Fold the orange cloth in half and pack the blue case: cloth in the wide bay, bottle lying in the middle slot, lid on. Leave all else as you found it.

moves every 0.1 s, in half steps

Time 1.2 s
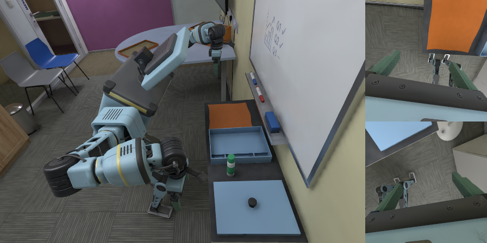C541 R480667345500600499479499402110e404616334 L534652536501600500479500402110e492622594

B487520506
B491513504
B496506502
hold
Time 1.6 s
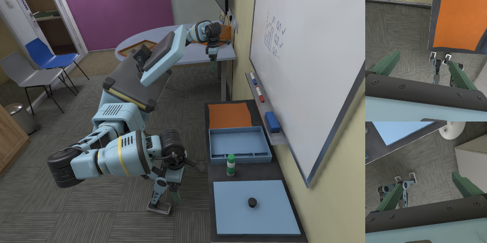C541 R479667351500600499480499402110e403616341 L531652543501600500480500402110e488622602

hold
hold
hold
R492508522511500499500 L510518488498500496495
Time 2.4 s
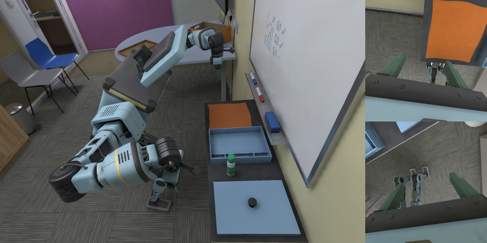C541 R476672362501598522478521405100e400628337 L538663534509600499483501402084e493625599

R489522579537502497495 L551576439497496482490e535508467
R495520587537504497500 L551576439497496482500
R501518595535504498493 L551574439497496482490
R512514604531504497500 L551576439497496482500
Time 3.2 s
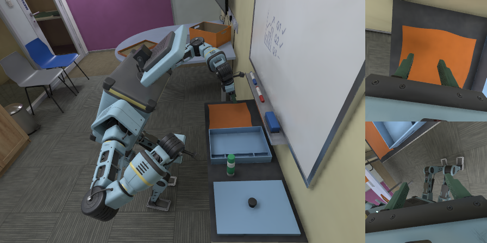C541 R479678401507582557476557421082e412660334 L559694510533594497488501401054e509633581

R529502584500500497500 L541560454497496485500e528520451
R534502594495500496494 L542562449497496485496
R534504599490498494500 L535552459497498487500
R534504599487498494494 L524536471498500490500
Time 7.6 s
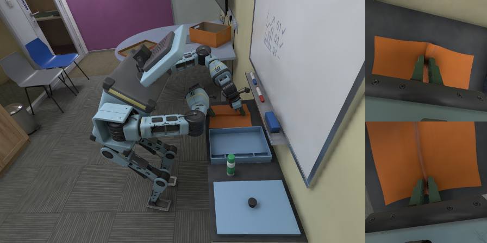C541 R525714500544590496491500400011e495660426 L571714498544590496492500400012e517642568

hold
R499506502500500500497 L499508502500500503497
hold
R500506500 L500510503
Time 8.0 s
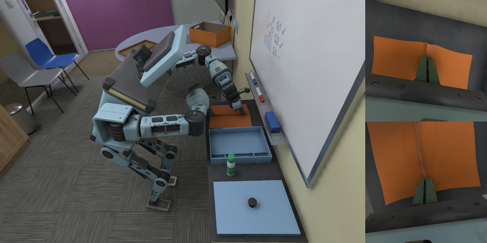C541 R525714500544589496491500400002e495660426 L571714497544590496491500400002e517642567

R500508500
R500508500500500503497
hold
hold
R497484500 L497486503
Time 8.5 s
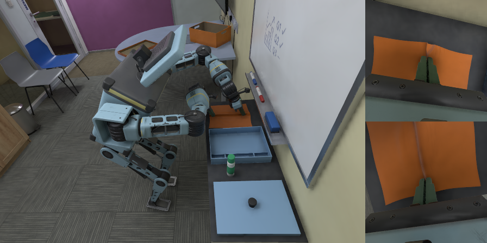C541 R525714500544590496491500400002e495660426 L570714497544590496491500400002e517643567

R494458498 L493460505
R491428495500498500500 L493428499
R491412489e505452488 L490412494
R492404478500498500500e504444483 L491402482500498500500
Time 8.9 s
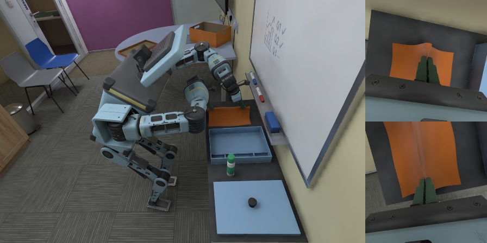C541 R523698499544590496492500400002e496653424 L569698497544590496491500400002e515636569

R493402468500498500500e503446466 L495402472500496500500
R495406459500496500500 L497406463502496501500
R498414459 L495414462502496501500
R500432466500498500500 L499432467
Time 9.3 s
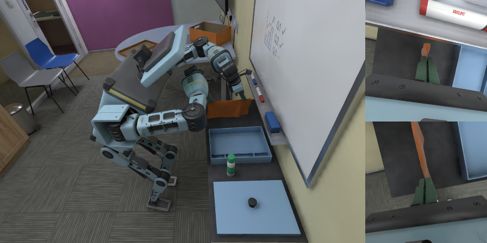C541 R522679490544590498494500400002e496643416 L568679489543590498494500400002e515627563

R499454476500498500500e495460478 L501454477500498500500
R499478489e496468486 L499478489
R500492497 L500492497
hold
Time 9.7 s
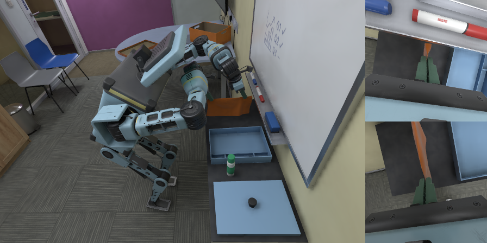C541 R522674488544590498495500400002e495637413 L568675487543590498495500400002e515624560

hold
hold
hold
hold
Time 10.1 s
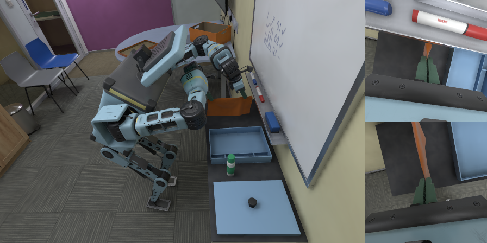C541 R522674488544590498495500400002e495637413 L568675487543590498495500400002e515624560

hold
hold
hold
hold
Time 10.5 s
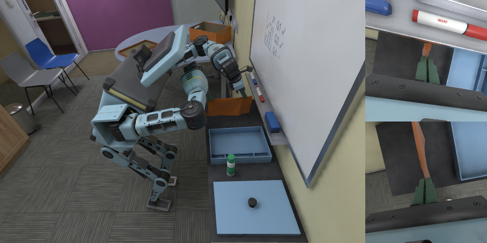C541 R522674488544590498495500400002e495637413 L568675487543590498495500400002e515624560

hold
hold
hold
hold
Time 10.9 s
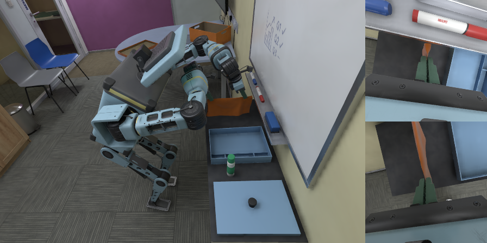C541 R522675488544590498495500400002e495637413 L568675487543590498495500400002e515624560

hold
hold
hold
hold
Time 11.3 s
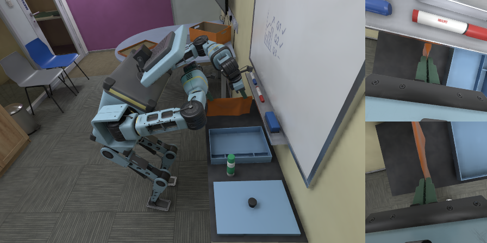C541 R522675488544590498495500400002e495637413 L568675487543590498495500400002e515624560

hold
hold
R499500476 L499500476
R500498448 L500498448e507490451
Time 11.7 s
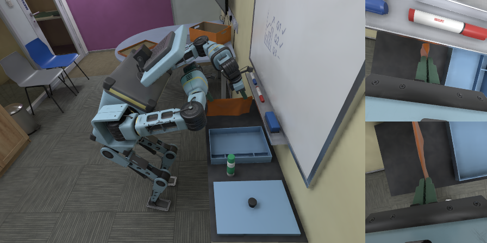C541 R522674485544590498495500400002e495637411 L568675484543590498495500400002e516624559

R501498418 L498498418501500498500
R501498402 L500496401
R500500393 L499500392
R499504395497500500500 L500502393498500499500
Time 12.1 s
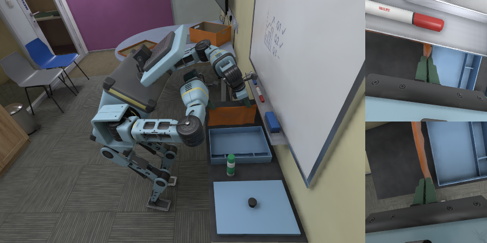C541 R522674467544590499495501400002e492640392 L568674466543590499495501400002e517623539

R500526409e468514416 L500526409496500499500
R505550429494500500500 L504552430494500500500
R508570450493500502500 L508570450494500500500
R509578461493500502500 L511578459492500501500
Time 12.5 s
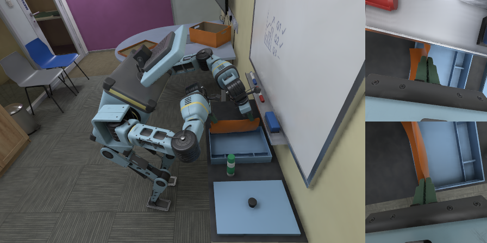C541 R523686450543590495495497400002e486645378 L568686449543590496495497400002e518630524

R506576458492500504500 L506576458490500502500
R504568451491500505500 L504566451491500505500
R502558444491502508500 L501558443491502508500
R502554439491502508500e475516464 L499554439491502508500
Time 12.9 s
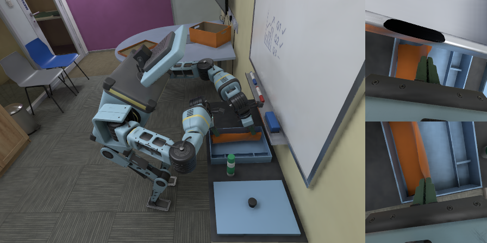C541 R524700439539592489495490401002e483653372 L569700438538592489495490401002e517640515

R500552438491500511500 L500552438491500508500
R499550439491500511500 L500548438489500509500
R500542448492502509500 L501540446491502508500
R499530460493502505519 L501530459493502505519
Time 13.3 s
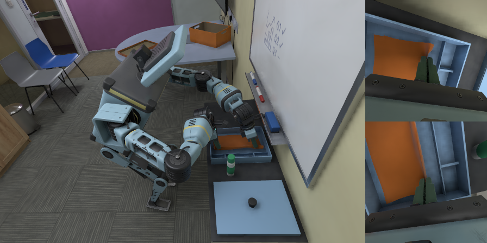C541 R524710427532593483495484401002e478656365 L569710425532593483495484401002e512650502

R500516479 L500518479497500503500
hold
R500500500 L500500500
hold
hold
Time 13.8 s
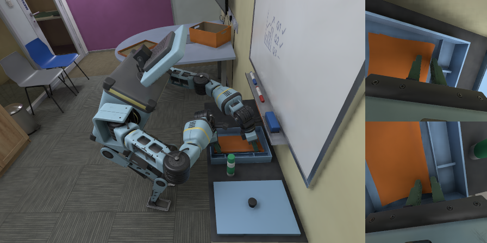C541 R524711425532593482495483402021e476657364 L569711424531593483495483402021e509652497

R502478501507500495500 L494478508504500498500
R503456503513498490500 L484456516509500495500
R501438498518496484500e468476463 L473438527514500493500
R497434487521494478513e455476454 L465436539515500494500
